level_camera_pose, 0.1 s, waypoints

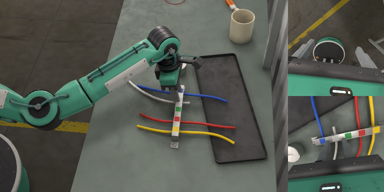R 54 1042 906, 18 98 -4, -19 0 -98, 31. L -387 918 1374, 0 100 0, 60 0 -80, 110. Camera 1107, -3 76 65, 100 4 0
R514760476518598496481500402031 L403730594500600500560500420110

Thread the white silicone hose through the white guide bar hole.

R521762475526596496484500401031 L404730593500600500560500420110
